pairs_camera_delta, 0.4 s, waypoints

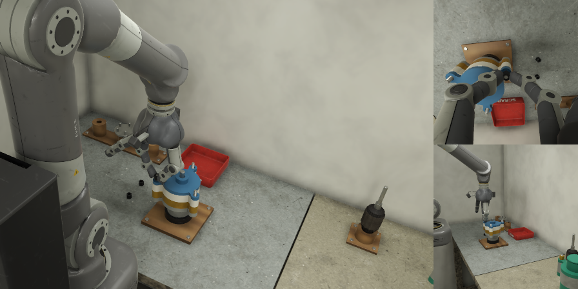R -142 66 1092, -12 81 58, -83 -40 39, 7, tips 0 -15 177, 30 126 156, 0 15 179, -30 126 156. Camera 853, 11 -81 -58

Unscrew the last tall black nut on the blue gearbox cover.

position x=-1 y=+0 z=+0 rotation rx=-1.2 ry=+8.9 rz=+6.4 grip=-7 thumb thumb_x=+0 thumb_y=+12 thumb_z=-6 index index_x=+0 index_y=-1 index_z=+1 middle middle_x=+0 middle_y=-19 middle_z=-8 ring ring_x=+0 ring_y=+0 ring_z=+0
